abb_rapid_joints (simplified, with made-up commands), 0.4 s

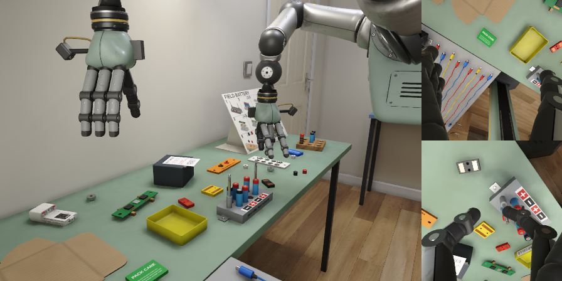R joints 107 22 -113 124 -68 3 59, 398 -74 153, 1 0 -100, -65 76 -1, 29, tips 0 -24 145, 23 102 130, 0 22 147, -23 102 130. L joints 142 48 -142 97 -78 31 -123, 522 400 325, 0 0 -100, 35 -94 0, 126, tips 0 76 145, 23 -74 147, 0 -74 147, -23 -74 147. Torso joints 748. Base. Camera 129 783 428, 46 -85 -27, -88 -47 -1
T_ROB_R: MoveAbsJ [107.4,21.6,-113.4,124.2,-67.5,3.4,59.4], v10, fine, tool0;
T_ROB_R: g_MoveTo 28.6;
T_ROB_R: Set_thumb [0.0,-24.3,145.1];
T_ROB_R: Set_index [23.0,102.0,129.6];
T_ROB_R: Set_middle [0.0,22.0,146.6];
T_ROB_R: Set_ring [-23.0,102.0,129.5];
T_ROB_L: MoveAbsJ [142.2,48.5,-142.1,96.6,-77.9,30.6,-123.4], v10, fine, tool0;
T_ROB_L: g_MoveTo 126.1;
T_ROB_L: Set_thumb [0.0,75.7,144.9];
T_ROB_L: Set_index [23.0,-74.1,146.5];
T_ROB_L: Set_middle [0.0,-74.1,146.5];
T_ROB_L: Set_ring [-23.0,-74.1,146.5];
Set_torso [748.4];
Set_base [0.0,0.0,0.0];

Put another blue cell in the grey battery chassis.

T_ROB_R: MoveAbsJ [109.8,38.8,-119.7,131.5,-67.7,-0.2,48.2], v300, fine, tool0;
T_ROB_R: g_MoveTo 29.0;
T_ROB_R: Set_thumb [0.0,-24.3,145.2];
T_ROB_R: Set_index [23.0,101.7,129.8];
T_ROB_R: Set_middle [0.0,22.9,146.4];
T_ROB_R: Set_ring [-23.0,101.7,129.8];
